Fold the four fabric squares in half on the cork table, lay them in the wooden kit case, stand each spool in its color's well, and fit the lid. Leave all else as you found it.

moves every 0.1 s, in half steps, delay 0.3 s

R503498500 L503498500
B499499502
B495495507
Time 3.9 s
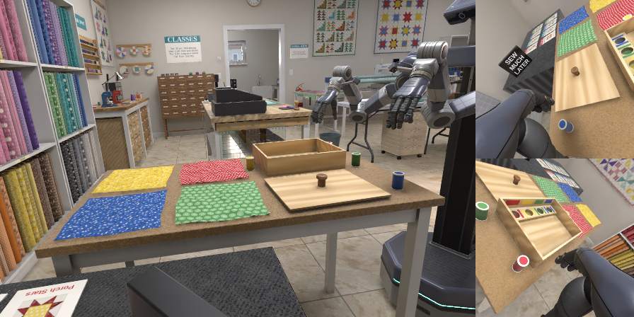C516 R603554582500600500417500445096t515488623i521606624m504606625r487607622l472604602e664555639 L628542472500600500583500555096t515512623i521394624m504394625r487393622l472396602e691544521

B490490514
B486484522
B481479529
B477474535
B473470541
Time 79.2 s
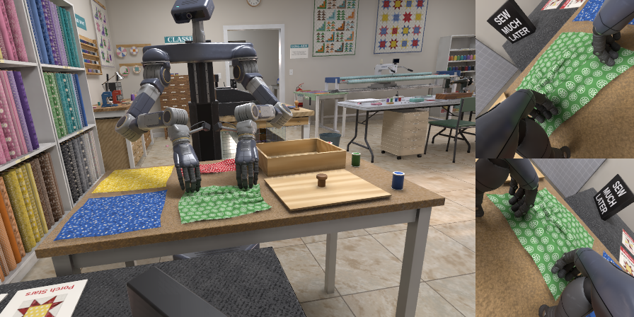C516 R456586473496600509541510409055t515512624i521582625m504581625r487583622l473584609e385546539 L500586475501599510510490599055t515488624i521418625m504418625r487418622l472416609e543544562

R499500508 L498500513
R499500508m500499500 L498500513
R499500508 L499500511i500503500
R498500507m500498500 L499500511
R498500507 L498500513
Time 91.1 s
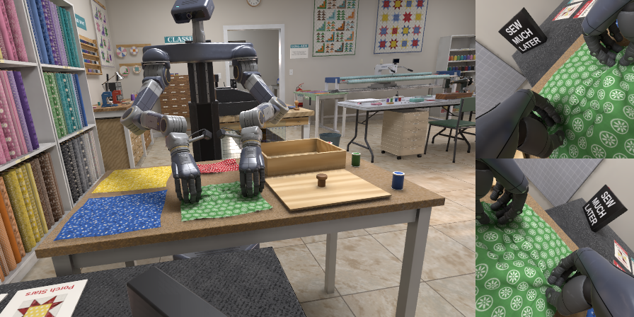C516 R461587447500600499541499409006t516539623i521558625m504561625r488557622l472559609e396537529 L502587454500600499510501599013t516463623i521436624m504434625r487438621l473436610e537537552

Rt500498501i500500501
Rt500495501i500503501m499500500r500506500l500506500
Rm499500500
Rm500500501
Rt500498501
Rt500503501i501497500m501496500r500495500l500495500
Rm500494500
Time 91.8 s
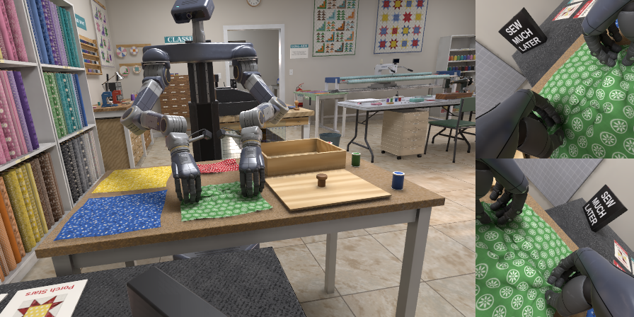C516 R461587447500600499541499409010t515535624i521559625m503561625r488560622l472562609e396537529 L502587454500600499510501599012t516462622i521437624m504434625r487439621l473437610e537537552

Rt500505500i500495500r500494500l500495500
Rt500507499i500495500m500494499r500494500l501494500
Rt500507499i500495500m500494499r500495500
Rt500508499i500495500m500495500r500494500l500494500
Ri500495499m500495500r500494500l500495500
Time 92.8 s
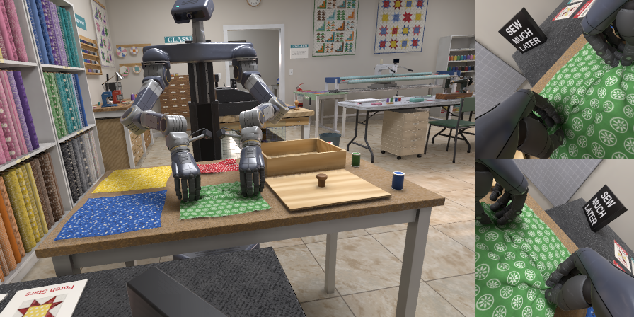C516 R461587447500600499541499409000t515537626i522551626m504550626r487547622l472550609e396537529 L502587454500600499510501599012t516462622i521437624m504434625r487439621l473437610e537537552

R498500501
hold
Rm500495498
R500500503
hold
hold
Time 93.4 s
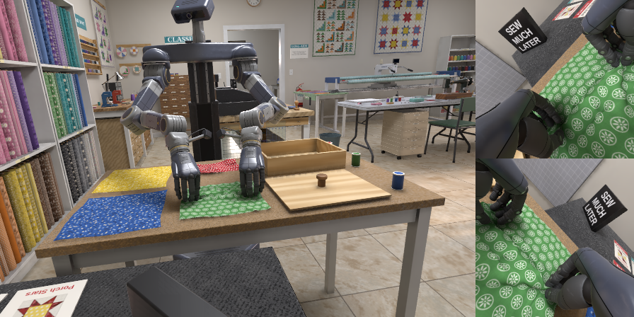C516 R461587447500600499541499409000t515538626i521551626m504551626r488547622l472549609e396537529 L502587454500600500510500599012t516463622i521437624m504434625r487439621l473437610e537537552

L500496503t499501501
L500490503t499506502i500497501m500499500r500496500l500496500
L500486500t499515502i500491501m500493500r500489500l500488500
L502484499t500511501i500495500m500496500r500493500l500493500
L500488497t500514500i500490500m500490500r500488500l500489500
L500492497503500500500t500509500l500492500
L500496494504500499500
L502498490504500499500
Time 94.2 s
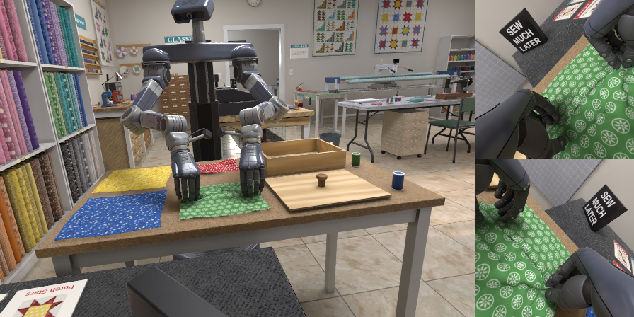C516 R461587447500600499541499409000t515538626i521551626m504551626r488547622l472549609e396537529 L503585454500600500510500599029t515474624i521430625m504430625r487431621l473428610e537536552

L502500487507500499500
L503498485
L504498486504500499500
L502498490503500500500
L499498496
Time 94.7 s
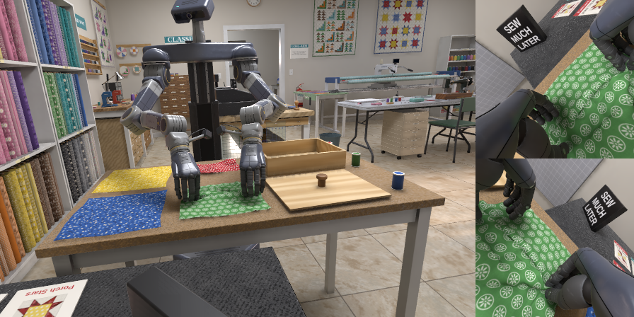C516 R461587447500600499541499409000t515538626i521551626m504551626r488547622l472549609e396537529 L503584451500600504510496599045t515483624i521423625m504423625r487423621l473421610e535533548

L500496500500500500500
hold
hold
L500500503
L500508503
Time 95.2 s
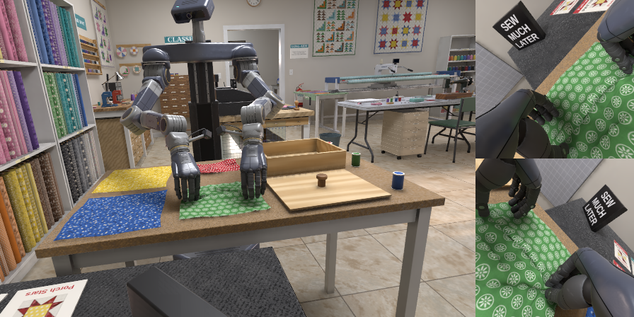C516 R461587447500600499541499409000t515538626i521551626m504551626r488547622l472549609e396537529 L504584449501600507510493599045t515483624i521423625m504423625r487423621l473421610e532530545

L501514502
L500512503
L500506503
L500502503
hold
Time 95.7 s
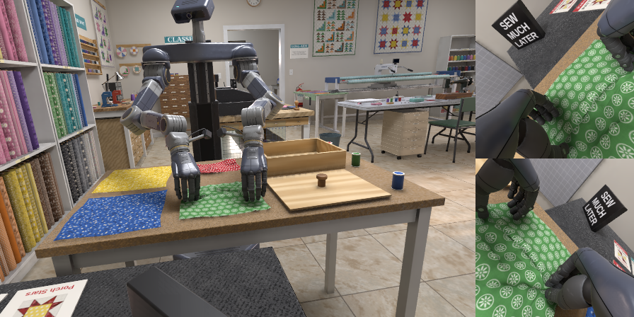C516 R461587447500600499541499409000t515538626i521551626m504551626r488547622l472549609e396537529 L504586448501600507510493599045t515483624i521423625m504423625r487423621l473421610e531530545

L500502506
L498502510
L498502513
L498502513
L500502513
L500502513
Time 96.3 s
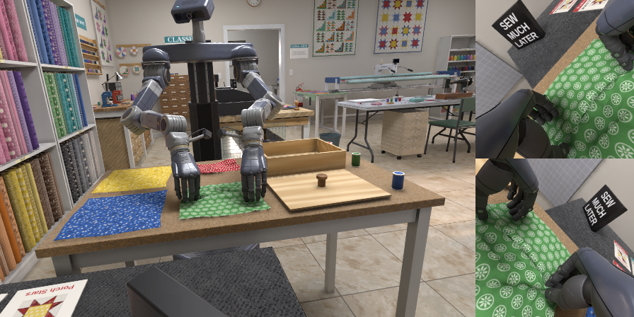C516 R461587447500600499541499409000t515538626i521551626m504551626r488547622l472549609e396537529 L504587449501600506510494599045t515483624i521423625m504423625r487423621l473421610e532531546

L498502513i500503500
L498502513
L499502511i500504500
L500502513i500504500
L499502514i500505500
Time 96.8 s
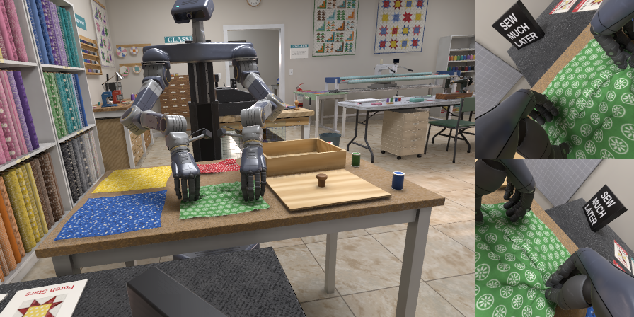C516 R461587447500600499541499409000t515538626i521551626m504551626r488547622l472549609e396537529 L503587451501600506510494599046t515483624i521421625m504423625r487423621l473421610e533533548

L498502513
L499502511
L499502511
L500502513i500504500
L499502511
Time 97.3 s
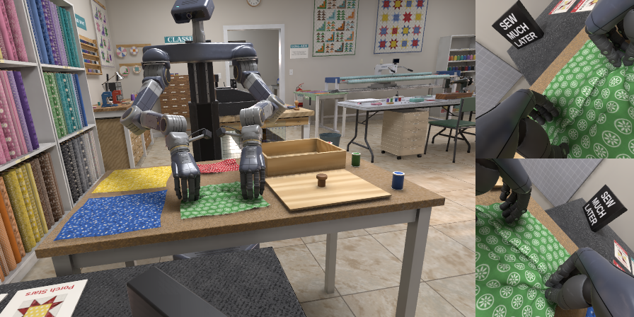C516 R461587447500600499541499409000t515538626i521551626m504551626r488547622l472549609e396537529 L503587453501600506510494599045t515483624i521423626m504423625r487423621l473421610e535534549

L499502508
hold
hold
L500502506494500500500e510502505
L501500507488500502500
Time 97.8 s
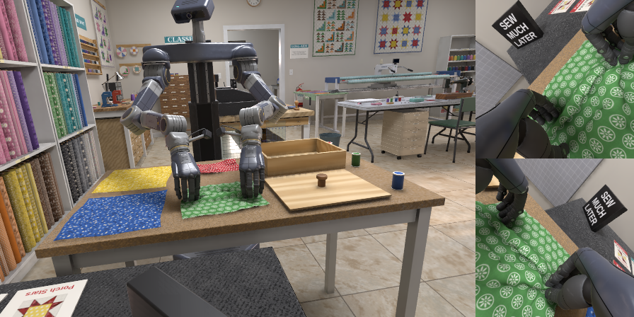C516 R461587447500600499541499409000t515538626i521551626m504551626r488547622l472549609e396537529 L503587455500600506510494599045t515483624i521424626m504423625r487423621l473421610e536535550

L501500507486500502500
L501500504487500500500i500500499
L500500503493500501500i500498499
L498500501i500501500r500502500l500502500
Ri499493497 L499502498t500495500i500503500m500501500r500507500l500507500
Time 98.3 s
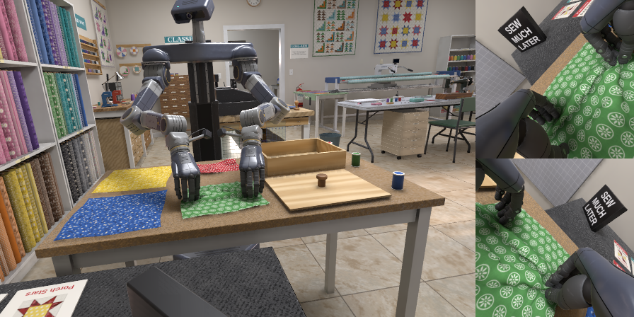C516 R461587447500600499541499409000t515538626i521551626m504551626r488547622l472549609e396537529 L503587456500600501510499599044t515483624i521426626m504423625r487423621l473421610e539538554

Lt501494500i500504500
L500502497t501492499i500503500m500501500
Li500502500m500501500r500502500l500502499
L500502497497500500500t500493499i500503500m500502500r500502500l500502499
L500500497t500494500m500502500r500502500l500502500
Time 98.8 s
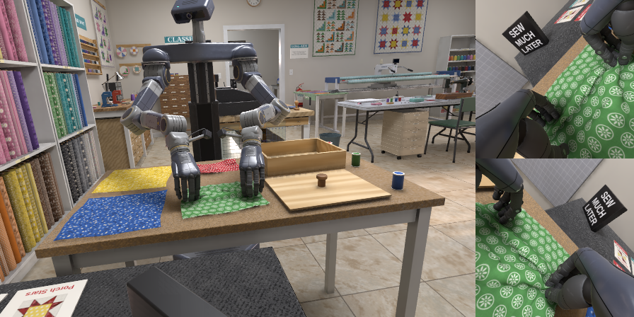C516 R461587447500600499541499409000t515538626i521551626m504551626r488547622l472549609e396537529 L503587455499600496510504599042t515483624i521428625m504423625r487428621l473426610e539539555

L500500497i500502500m500502500r500502500
L500500497t500495500i500503500m500503500r500502500l500502500
L500502497t500495499m500503500r500503500l500503500
L500502497t500496499i500502500r500503500l500503500
L500502497497500500500t500494499i500503500m500502500r500503500l500503500
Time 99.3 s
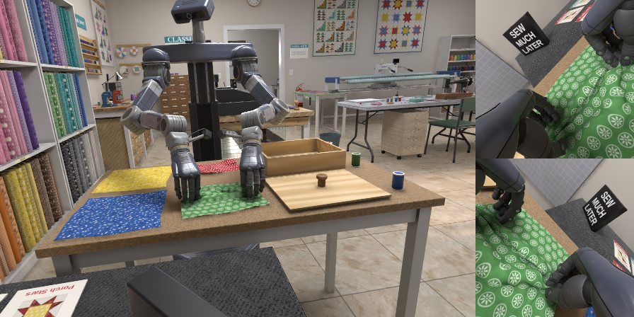C516 R461587447500600499541499409000t515538626i521551626m504551626r488547622l472549609e396537529 L503587454499600495510505599032t515476624i521432625m504426625r487432621l473429609e539539554

L499500496m500502500
L500500497497500500500
L499500498t500496500i500502500m500502500r500502500l500502500
L500500500t500497500m500502500
L500500497497500500500t500496500i500502500m500502500r500502500l500502500
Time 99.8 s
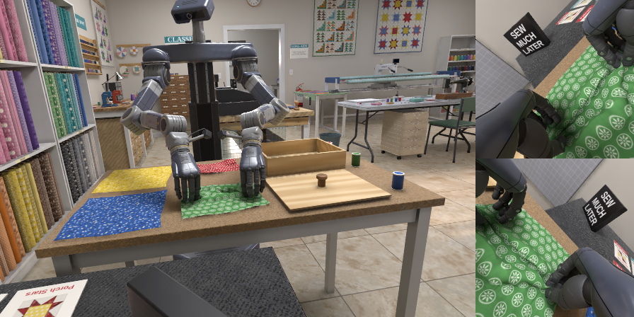C516 R461587447500600499541499409000t515538626i521551626m504551626r488547622l472549609e396537529 L503587453499600495510505599024t515472623i521436625m504430625r488436621l472434609e538538554

Lt500496499i500502499m500503500r500502500l500502500
L500500497497500500500t500496499i500503499r500503500l500503500
Lm500502500
L499500498498500501500
L500500500498500501500m500501500
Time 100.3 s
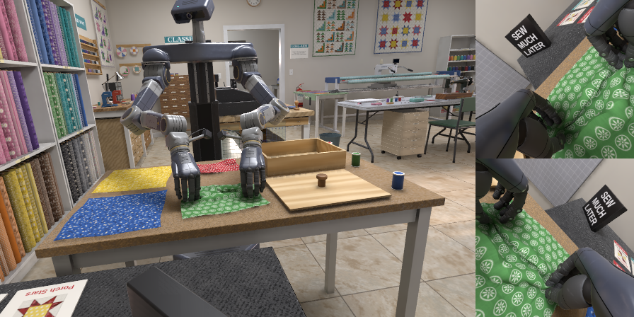C516 R461587447500600499541499409000t515538626i521552626m504551626r488547622l472549609e396537529 L503587452499600493510507599017t515468623i521439625m504433625r488438621l472436609e538539554

Lt500498500i500501500r500501500l500501500
Lm500501500
hold
Lt500497500i500502500m500502500r500501500l500501500
L500500500504500499500t500496499
L499500498510500499500t500495499i500503500m500502500r500501500l500501500
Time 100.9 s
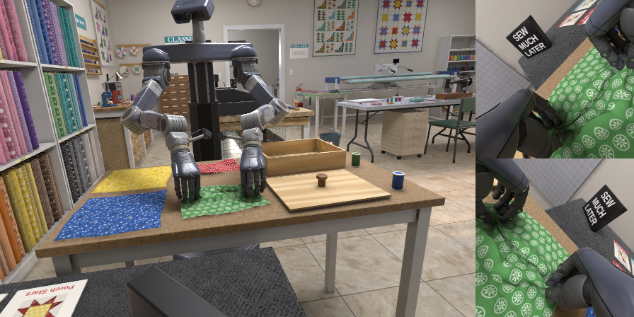C516 R461587447500600499541499409000t515538626i521552626m504551626r488547622l472549609e396537529 L503587452499600492510508599011t516465623i521442624m504436625r488441621l472439609e538539554

L499498498507500499500t500495499m500502500r500502500l500502500
hold
Lt500497499i500502499m500502499r500502500l500502500
L500498503i500503499m500502499r500502500l501502500
L500498503
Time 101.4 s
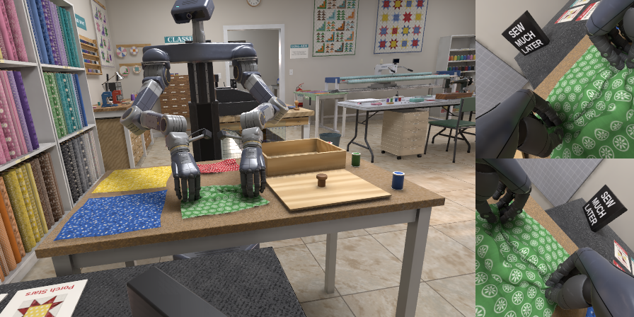C516 R461587447500600499541499409000t515538626i521552626m504551626r488547622l472549609e396537529 L503587451499600496510504599004t516461622i521445624m504438625r488443621l472441609e537537552

hold
Lm500501500
hold
L500498503
R498496501 L500494503
R498492501 L500490503502500499500
R501488502 L500486503m500501500
R501484502 L500484503
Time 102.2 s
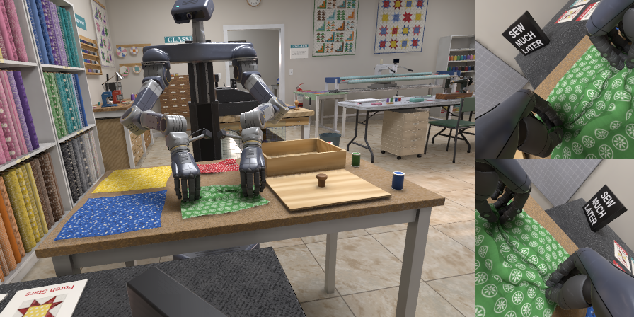C516 R461587447500600499541499409000t515538625i521552626m504551626r488547622l472549609e396537529 L503587452500600496510504599002t516460622i521445624m504440624r488445621l473444609e537537552

R500482503 L501484502501500502500t500497500
R498482501 L500484503503500500500
R498482501 L500484503r500501500
R498482501 L500484503t500497499i500504500m500501500l500501500
R500484503 L500484503m500502500
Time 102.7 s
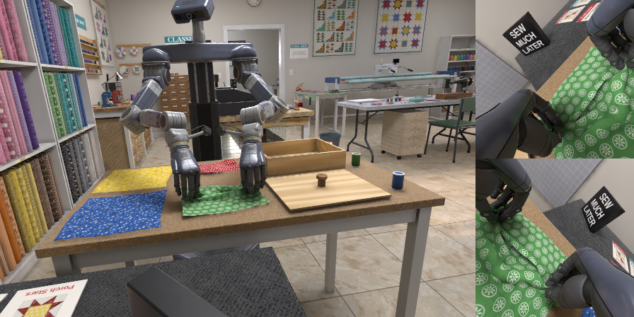C516 R461583447500600499541499409000t515539625i521552626m504551627r488547622l472549609e396536529 L503583452500600498510502599002t516460622i521445624m504440624r488445621l473444609e537536551

R500486503e498488494 L500484503503500500500t500496499i500504499r500501500l500502500
R500486503 L500486503i499505499m500502500r500502500
R498488501 L500488503t501495499
Ll500501500
Lt501494498i500506498m500502499r500502500l500502500
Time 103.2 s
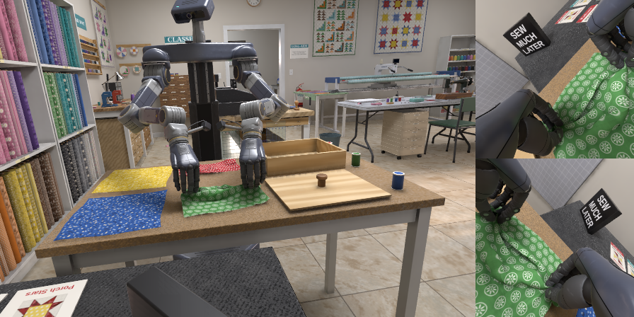C516 R461579447500600499541499409000t515539625i521552626m504551627r488547622l472549609e395535528 L503580452500600500510500599001t515460623i521446625m504442625r488447621l473445609e538534550

Lt501493498
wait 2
R500492500 L500490500m500502500
R500484494 L502482496
R501476492 L502478493
R501474492 L502476493r500501500l500501500
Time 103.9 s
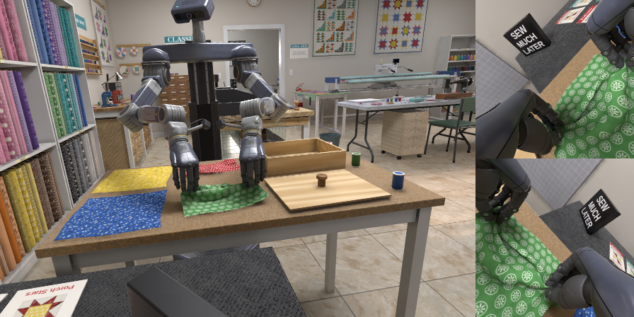C516 R461578447500600499541499409000t515539625i521552626m504551627r488547622l472549609e395534527 L503579452500600500510500599000t515460623i521446626m504443624r488450621l473448609e538533550

R499470490 L502472493i499507498
R498470488 L504470492
R500468487 L502468490t501492498
R501468489 L502466490m500502499
R500468487 L502466490
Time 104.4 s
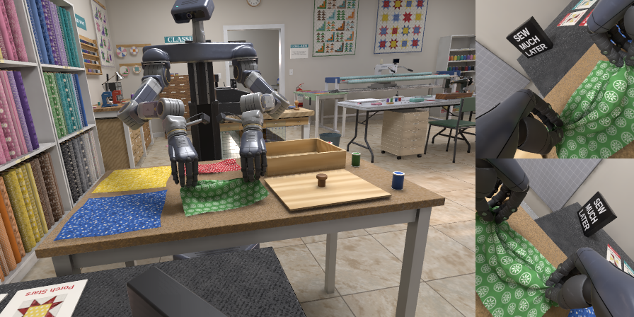C516 R461574445500600499541499409000t515539625i521552626m504551627r488547622l472549609e396531525 L504574450500600500510500599000t515460623i521446626m504444625r488450621l473448609e537530548

R500466487 L502466490t501491497r500501500l500501500e497472484
R500466487 L502468490i500508497
R499468490 L505470490
R499472490 L504470492
R499474490 L502472493
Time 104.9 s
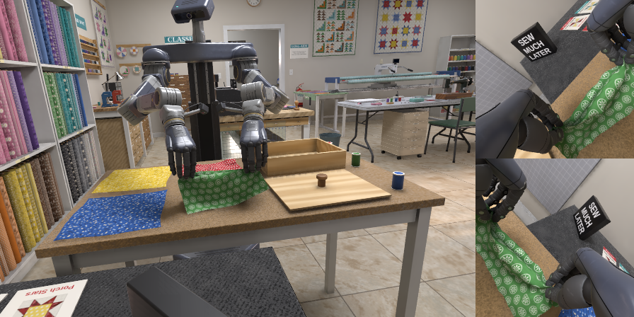C516 R461564440500600499541499409000t515539625i521552626m504551627r488547622l472549609e398525522 L504564446500600500510500599000t515460624i521446626m504444625r488451621l473449609e537525545

R499476493 L500476494
R499480496 L502482496
R500490497
L500496503
R500498503
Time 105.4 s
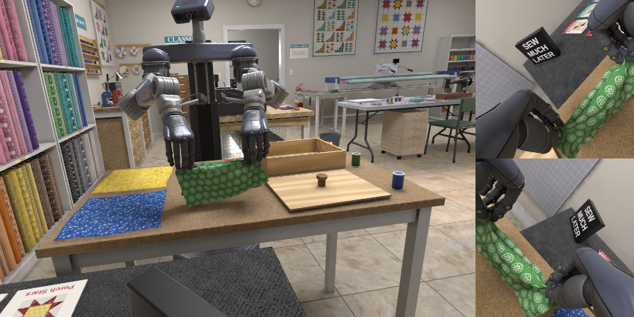C516 R461557437500600499541499409000t515539625i521552626m504551627r488547622l472549609e400521520 L505557443500600500510500599000t515460624i522446626m504444625r488452621l473450609e536520542

hold
hold
hold
R497506505 L498506504
R495514507 L496512508
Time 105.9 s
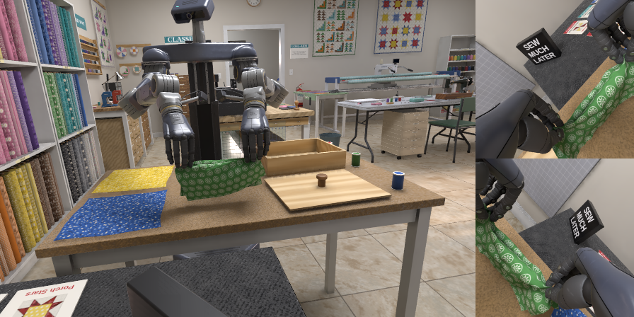C516 R461556436500600499541499409000t515539625i521552626m504551627r488547622l472549609e401520520 L505556443500600500510500599000t515460624i522446626m504444625r488452621l473450609e535519542

R492518509 L495518510
R492520512e493506501 L495520512
R493522514 L494522515
R493520516 L494522515
R494522521497500500500 L497522518497500500500
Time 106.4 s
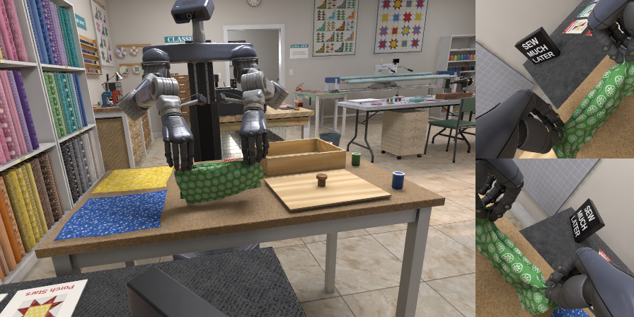C516 R460559437500600499541499409000t515539625i521552626m504551627r488547622l472549609e399522521 L505559444500600500510500599000t515460624i522446626m504444625r488452621l473450609e536521542

R495524522495500497500 L497522524493500501500
R495524528490500495500 L496522529490500501500
R493522532489500496500 L496524532488500502500
R493522535489500496500 L496524535487500500500
R493524538488500495500 L495522538487500500500e521538540
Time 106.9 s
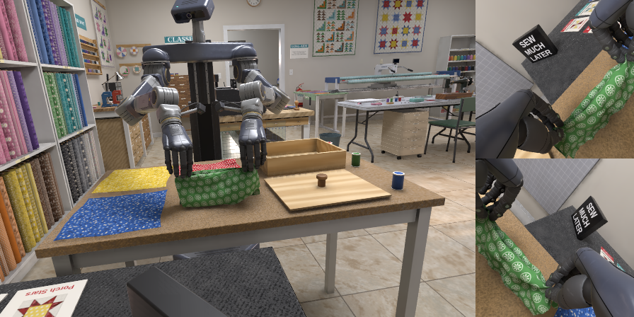C516 R459565441501600497541497409000t515539625i521552626m504551627r488547622l472549609e395527524 L503565448500600497510503599000t515460624i522446626m504444625r488452621l473450609e538527546

R494524539488500495500 L494522539486500502500
R494522539489500493500 L494524539488500502500
R494522536490500495500 L494524536491500502500
R494524534493500498500 L494522534493500501500
R495522531 L496522532
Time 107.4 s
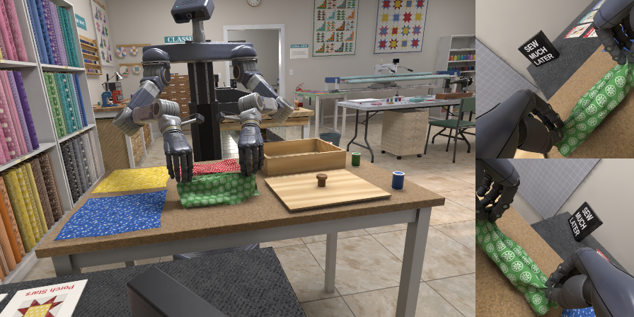C516 R457572450506599486540485410000t515539625i521552626m504551627r488547622l472549609e386539533 L502572457499599485510515598000t515460624i522446626m504444625r488452621l473450609e544539558

R495520531e490516522 L496520529
R496520529e490514519 L496520529
R495520528 L495520528
R496518527 L496518527
R497516524 L497516524
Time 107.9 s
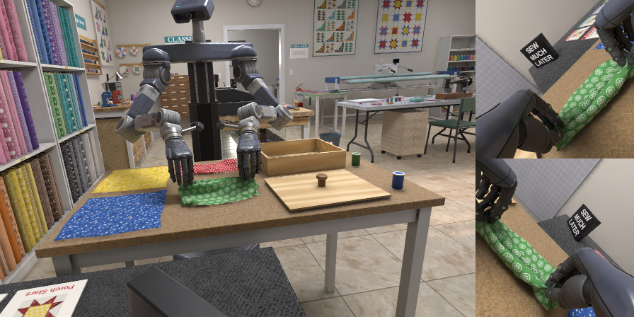C516 R456578458508598481540479411000t515539625i521552626m504551627r488547622l472549609e383548543 L501578465498598480510521597000t515460624i522446626m504444625r488452621l473450609e545547568

R497514521 L497514524
R496512519 L497514521
R497510518 L497512518
R497510515 L497510515e503504510
R498506510
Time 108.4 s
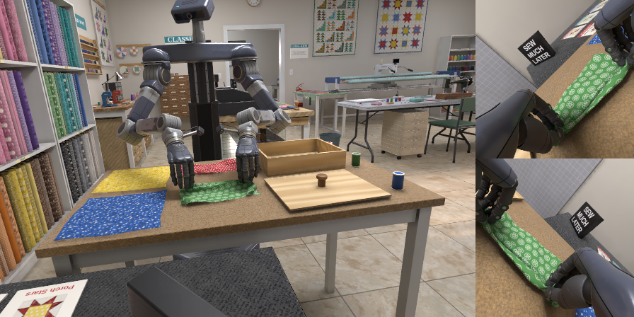C516 R455583464508598481540479411000t515539625i521552626m504551627r488547622l472549609e381553549 L500583471498598480510520597000t515460624i522446626m504444625r488452621l473450609e544552574

Lm500502500
hold
hold
hold
Rr500501500
Rt501508497i499498499m500501498r499506500l499505501 Lt500497499i499502499m500498500r499495501l499495501
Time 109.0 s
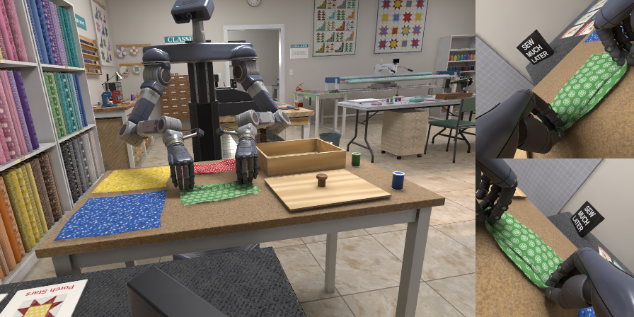C516 R454585468508598481540479411000t515539625i521552626m504551627r488547622l472549609e381555552 L499585474498598480510520597000t515460624i522446626m504445625r488452621l473450609e544554576

Rt500495499i500509500m500512500r500513500l498511501 Lt500508500i499492499m500491500r499485501l499490501
Rt500486499i500516500m500516499r499523502l500519500 Lt500515500i500486499m500487500r500482500l499483500
Rt500484499i500518500m501516499r500516500l500516500 Lt500516501i500485500m500489500r501488500l500487500
Rt500489500i500510500l501509499 Lt500510500i500491500r501491500l501493499
R500498503499500498500t500496500m500503500r501503499l501505499 Ll501494499
Lt500501500
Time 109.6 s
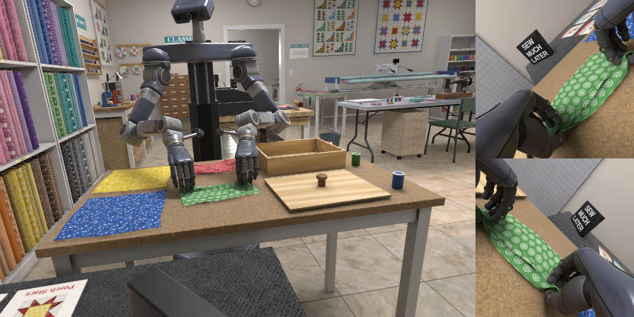C516 R454585468508598481540479411010t515535624i521559626m504561626r487560623l471560610e381555552 L499585474498598480510520597013t515466624i521439625m504437625r487439622l471439610e544554576

R500496503t500498500i500502499m500502500r500503500l501504500 L500496503t500502500i500498500m500498500r500497500l500495500
R501486502m500502500 L500486503
R500474500t500497500i500503500m500503500r500503500l500503500 L501474502t500504500i500496500m500495500r500496500l500495500
R500464500t500496500i500504500m500503500r500504500l500504500 L500464500
R500460500t500495500i500504500m500504500r500504500l500504500 L500460500t500504500i500496500m500496500r500496499l500496500
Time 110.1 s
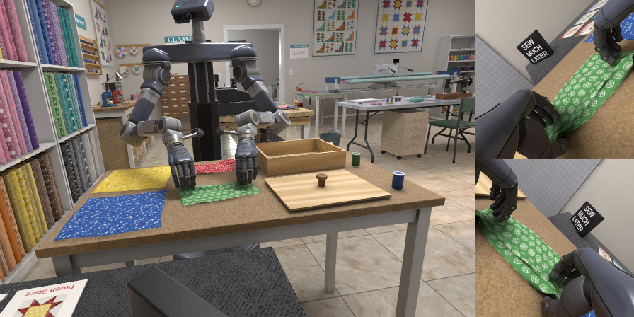C516 R454585468509598481540479411032t515523624i521570625m504570625r487571622l473573609e381555552 L499585475498598480510520597032t515477624i521430625m504430625r488429622l472427609e544554576

R502458499503500500500t500495500i500505500m500505500r500504500l500505500e495476473 L500458497t500504500i500496500m500496500r500496499l500496500
R500458494505500503500r500503500 L500458494504500499500t500504500i500496500r500496500l500496500
R502460487510500505500t500496500i500504500m500504500r500504500l500504500 L500460487512500498500t500504500i500496500m500497500r500497500l500497500
R504464481514500507500t500496500i500503500m500504500r500504500l500503500 L500464479517500499500t500504500i500496500m500497500r500497500l500497500
R506468474516500507500i500503500l500503500 L501468473517500499500m500497500r500497500
